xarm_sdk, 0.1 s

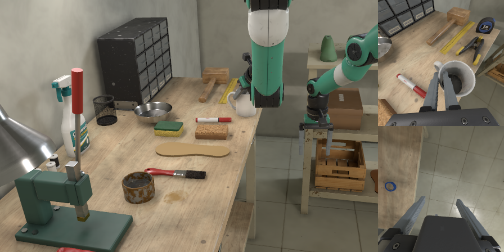R 335 25 824, 0 0 -100, 0 -100 0, 80. L 477 296 981, 58 41 -71, 58 -81 0, 11. Base. Camera -978 226 1558, 89 16 -43, 15 -99 -7
right.set_servo_cartesian([334.6, 25.0, 823.9, -180.0, -0.1, 0.0])
right.set_gripper_position(850)
left.set_servo_cartesian([477.0, 296.4, 980.8, 179.6, -45.0, 35.7])
left.set_gripper_position(114)
base.move(0.0, 0.0, 0.0)

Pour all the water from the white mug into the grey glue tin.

right.set_servo_cartesian([335.0, 25.0, 823.9, -180.0, 0.0, 0.0])
left.set_servo_cartesian([476.7, 296.9, 976.2, 179.8, -44.9, 35.7])
left.set_gripper_position(0)
base.move(0.1, 0.2, 0.0)
